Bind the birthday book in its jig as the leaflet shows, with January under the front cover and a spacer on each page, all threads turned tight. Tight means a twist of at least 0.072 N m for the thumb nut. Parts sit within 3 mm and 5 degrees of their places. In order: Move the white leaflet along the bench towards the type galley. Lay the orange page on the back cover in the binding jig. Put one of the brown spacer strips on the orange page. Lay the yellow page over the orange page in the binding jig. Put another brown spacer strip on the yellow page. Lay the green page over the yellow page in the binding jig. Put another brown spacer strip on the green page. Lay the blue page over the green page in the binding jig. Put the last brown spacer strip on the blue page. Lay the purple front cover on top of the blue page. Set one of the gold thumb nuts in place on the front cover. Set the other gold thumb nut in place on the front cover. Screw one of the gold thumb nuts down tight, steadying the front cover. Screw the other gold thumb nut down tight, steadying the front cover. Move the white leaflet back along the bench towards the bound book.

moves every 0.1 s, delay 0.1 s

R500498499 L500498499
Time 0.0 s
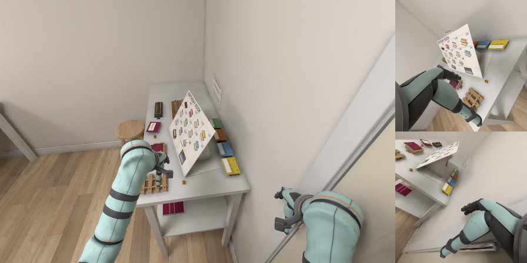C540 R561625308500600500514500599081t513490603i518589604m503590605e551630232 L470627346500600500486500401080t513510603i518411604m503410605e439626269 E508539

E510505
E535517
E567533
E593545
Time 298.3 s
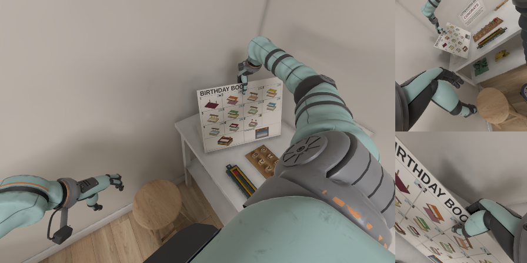C550 R554622411510592463475539589005t513532605i518551606m504549606e575568336 L441623293500600500443500418052t513493604i518428606m503428605e380574217 E460549

Rt500507497i500493497m500494498
Rt501513494i499488496m500491497
Rt502519491i499487494m500491496
Ri499489496
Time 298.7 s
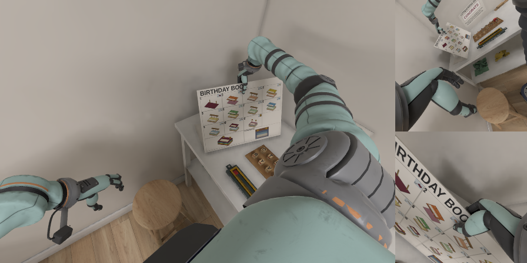C550 R554622411510592463475539589000t513536603i517547604m503547605e575568336 L441623293500600500443500418052t513493604i518428606m503428605e380574217 E460549

Rt502517492
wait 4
R499497497
hold
R500497498
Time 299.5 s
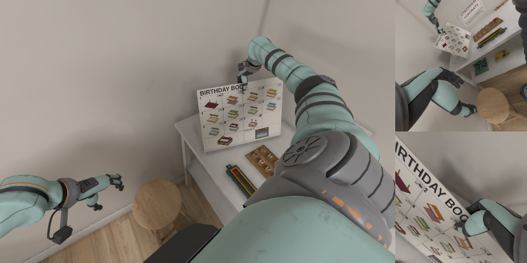C550 R554622411510592463475539589000t513537603i517547604m503547605e575568336 L441623293500600500443500418052t513493604i518428606m503428605e380574217 E460549

hold
hold
R501495493
R503492487
R505489483
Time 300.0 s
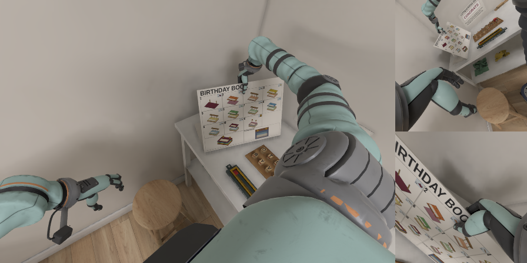C550 R554621408510592463475539589000t513537603i517547604m503547605e579567334 L441623292500600500443500418052t513493604i518428606m503428605e381574217 E460549

R506488481
R505487480
R505487480
R504485481
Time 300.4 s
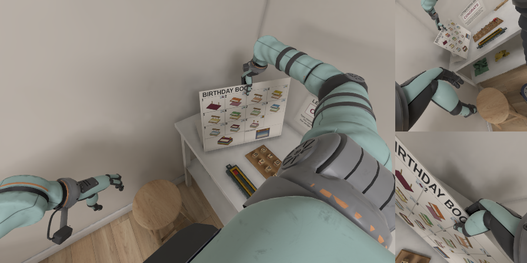C550 R556617401510592463475538589000t513536603i517547604m503547605e586564330 L441623293500600500443500418052t513493604i518428606m503428605e380574217 E460549

R503481484499500500500
R502476490
R501473495
R500472498
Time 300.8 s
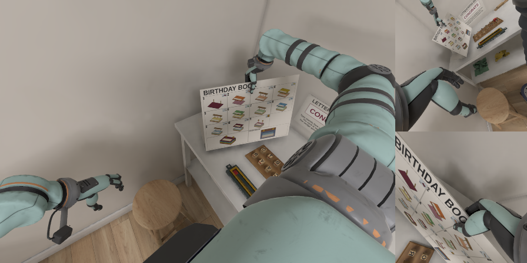C550 R557608396511592463475539589000t513536603i517547605m503546605e592555326 L441623293500600500443500418052t513493604i518428606m503428605e380574217 E460549

R500473498
R500478498
R500483498
R500489498
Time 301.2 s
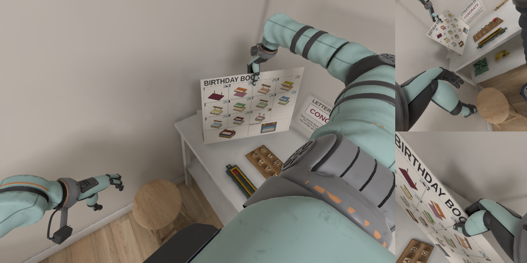C550 R558600396510592462475539589000t513536603i517547605m503546605e592550326 L441623293500600500443500418052t513493604i518428606m503428605e380574217 E460549

hold
hold
hold
hold
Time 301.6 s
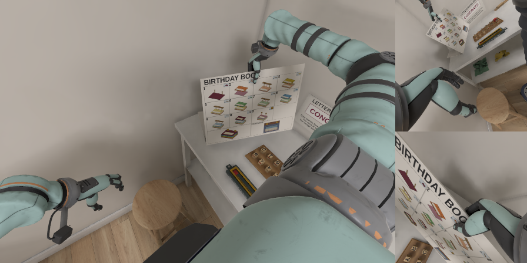C550 R557599396510592462475539589000t513536603i517547605m503546605e592550326 L441623293500600500443500418052t513493604i518428606m503428605e380574217 E460549

hold
Re498518501
Re495535503
Re491541503
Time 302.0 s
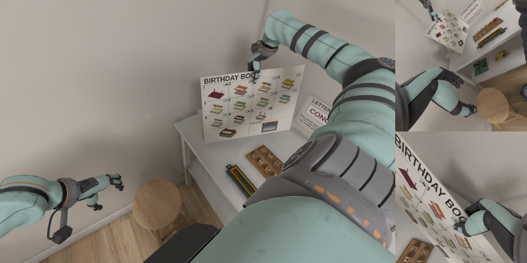C550 R557599396510592463475539589000t513536603i517547605m503546605e592557327 L441623293500600500443500418052t513493604i518428606m503428605e380574217 E460549

Rt500517492i500489495e486541504
Re481540505
Re476538506
Re471535506
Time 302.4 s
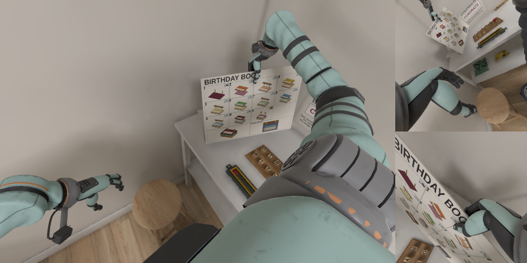C550 R558599396510592462475539589000t513536603i518547604m503546605e584574328 L441622293500600500443500418052t513493604i518428606m503428605e380574217 E460549

Re475524505
hold
hold
hold
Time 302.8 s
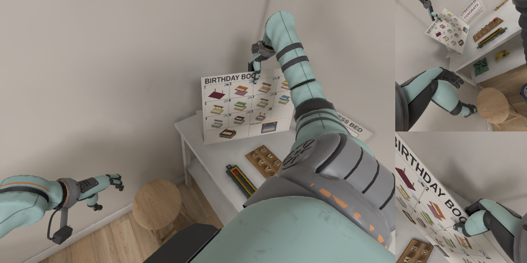C550 R558599396510592462475539589000t513536603i518546604m503546605e579581329 L441623293500600500443500418052t513493604i518428606m503428605e381574217 E460549

R504497493500501499500
R509498487500503499500
R514498480500504500500
R519497474500506500500e523505481
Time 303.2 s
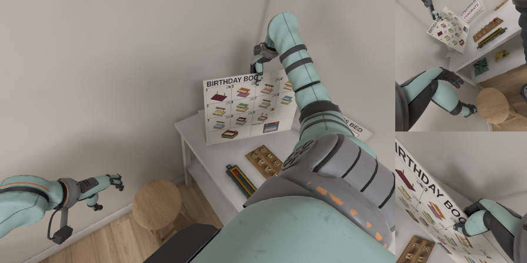C550 R560599393510592462478539589000t513536603i518546604m503546605e582581327 L441623293500600500443500418052t513493604i518428606m503428605e381574217 E460549

R524497469500507500500
R526497465499508500500
R527497463499509500500e530500468
R528497462499509500500e526502466
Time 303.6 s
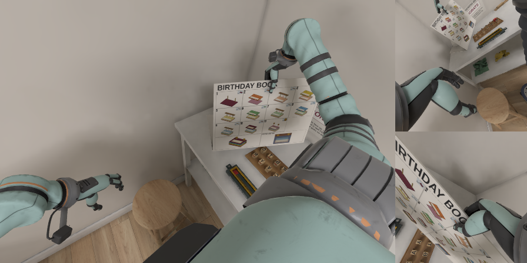C550 R572599377505592462490538592000t513536603i518546604m503546605e597583312 L441622293500600500443500418052t513493604i518428606m503428605e380573217 E460549

R528497462499508500500
R528497463499508500500
R528498463499509500500e520502463
R528498463499509500500
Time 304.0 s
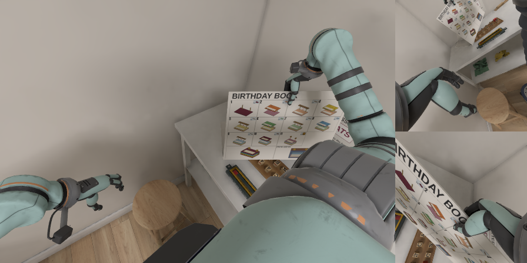C550 R584599361499592462501538592000t513536603i518546604m503546605e606584296 L441623293500600500443500418052t513493604i518428606m503428605e380574218 E460549

R528498463499509500500
R528498462499509500500e517492457
R527498462499508500500
R527498462499508500500
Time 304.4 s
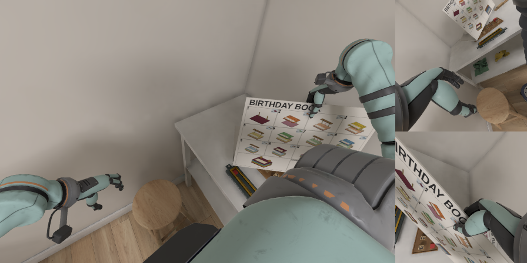C550 R596599345494592462513539591000t513536603i518546604m503546605e613582278 L441623293500600500443500418052t513493604i518428606m503428605e380574218 E460549

R526498461499509500500e503503461
R526498461499509499500e501502460
R526498461499509500500e499501460
R525498461499509500500
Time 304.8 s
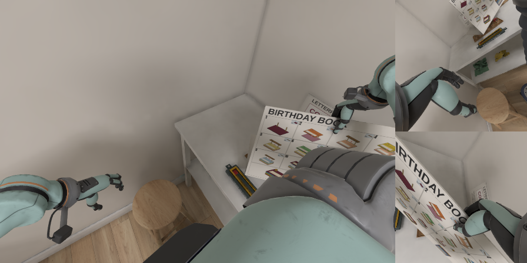C550 R607599329489592463526539589000t513536603i518546604m503546605e613584260 L441623293500600500443500418052t513493604i518428606m503428605e380574218 E460549

R524498461500509500500
R524498460500508500500e491503464
R523498459499508500500e489503466
R522498460499509500500e488503467
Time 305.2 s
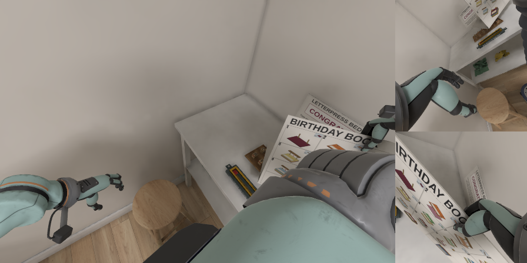C550 R618599311484592465537539585000t513536603i518546604m503546605e609585244 L441623293500600500443500418052t513493604i518428606m503428605e380574218 E460549

R522498460499509499500
R521499460499509499500
R520498460499509500500e486502474
R520497459499508500500e485504478
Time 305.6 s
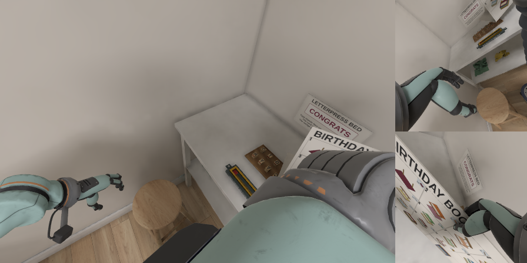C550 R627599294479592467549539578000t513536603i518546604m503546605e602586231 L441623293500600500443500418052t513493604i518428606m503428605e380574218 E460549

R520498459500508500500
R519498459500509500500
R518498459499509500500e487500483
R518498458499508500500e488501486
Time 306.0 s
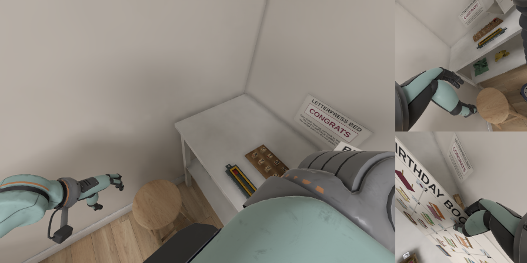C550 R636599276475592470558539571000t513536603i518546604m503546605e596587223 L441623293500600500443500418052t513493604i518428606m503428605e380574218 E460549

R517498459499508500500e489501488
R517497461499509499500
R515497465499508499500
R512498471499506500500
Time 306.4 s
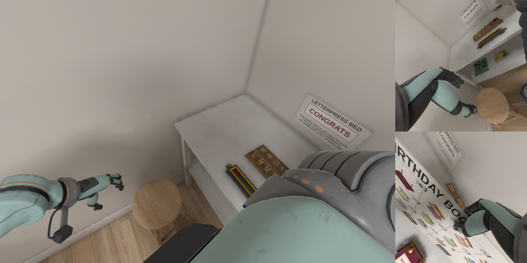C550 R644599259472592474567539563000t513536603i518546604m503546605e591587218 L441623293500600500443500418052t513493604i518428606m503428605e380574219 E460549

R508498479500504500500
R505498487500502500500t501518491i499490496e499502500
R502498494
hold
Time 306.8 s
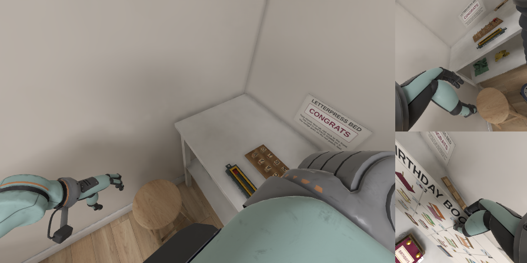C550 R646599252470592475569539561000t513536603i518547604m503546605e591587218 L441622293500600500443500418052t513493604i518428606m503428605e380574219 E460549

hold
hold
hold
hold
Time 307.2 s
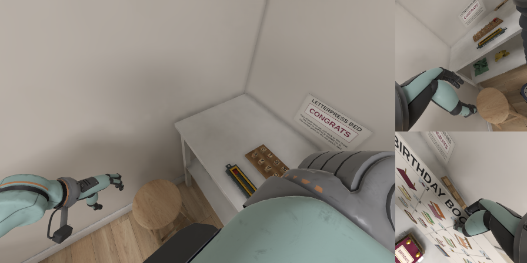C550 R646599252470592475569539561000t513536603i517547604m503546605e591587218 L441622293500600500443500418052t513493604i518428606m503428605e380574219 E460549

R499497501
R498498503
R498498503500501500500
R499498501
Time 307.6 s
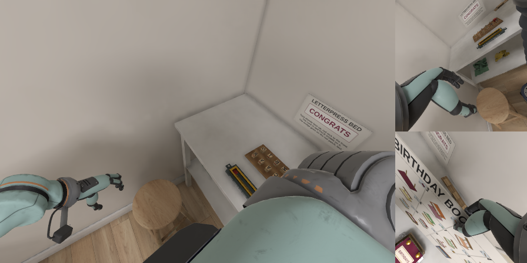C550 R646599252470592475570539560000t513536603i517547604m503546605e591587218 L441622293500600500443500418052t513493604i518428606m503428605e380574219 E460549

hold
hold
R499503500
R499509501
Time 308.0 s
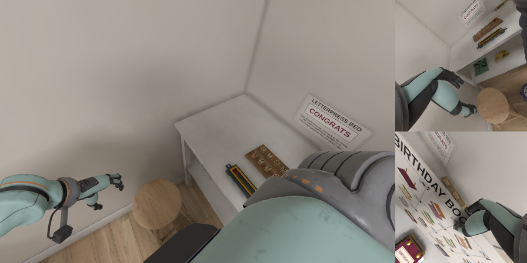C550 R646600252470592475570539560000t513536603i517547604m503546605e590588218 L441622293500600500443500418052t513493604i518428606m503428605e380574219 E460549

R499514501
R499517500e494519512
R499518500
R499518501
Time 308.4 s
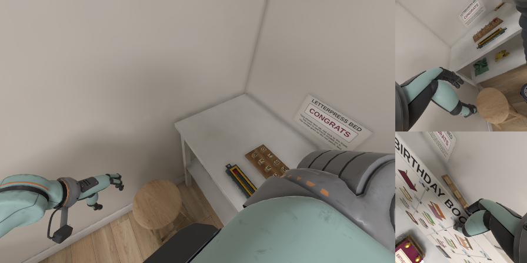C550 R646608252470592475570539560000t513536603i517547604m503546605e588595223 L441622293500600500443500418052t513493604i518428606m503428605e380574219 E460549

R499515501
R499511500
R499508500
R500507501
